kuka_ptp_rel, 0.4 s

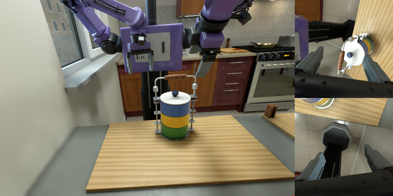R joints 150 26 62 134 115 74 36, 281 -50 262, 0 0 -100, 42 -91 0, 94. L joints 127 24 50 73 25 -139 4, 469 161 325, -57 -6 -82, 82 6 -58, 94. Torso joints 781. Base. Camera 949 37 422, -90 -9 -42, -7 100 -6

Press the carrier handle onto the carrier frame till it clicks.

END
